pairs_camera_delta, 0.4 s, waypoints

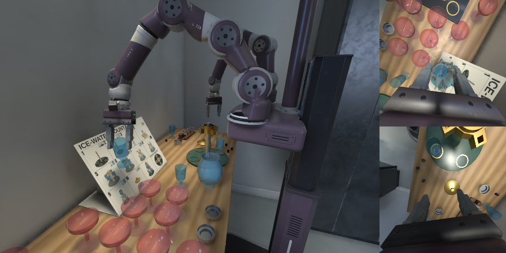R 158 -78 1145, 0 96 30, -98 6 -21, 67. L -242 65 590, -3 100 6, -100 -3 2, 53. Base. Camera 507, 1 -95 -30

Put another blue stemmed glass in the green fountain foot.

R: position x=+0 y=+0 z=+0 | L: position x=+61 y=-14 z=+129 rotation rx=+0.9 ry=-26.2 rz=-8.7 grip=-10 | base forward=+0 left=+0 turn_left=+0.0
